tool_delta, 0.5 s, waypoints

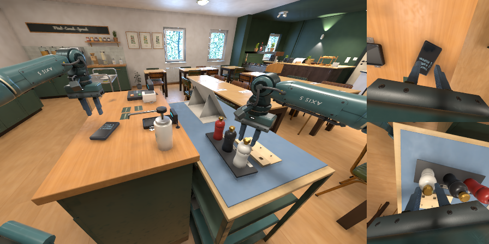R 243 297 367, 1 100 0, -66 0 75, 35. L -386 235 481, 1 100 1, -98 1 -20, 34. Base. Camera 1308, 0 51 86, 100 0 0

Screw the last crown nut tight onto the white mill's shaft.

R500500500501501487465 L500500500 B500500500
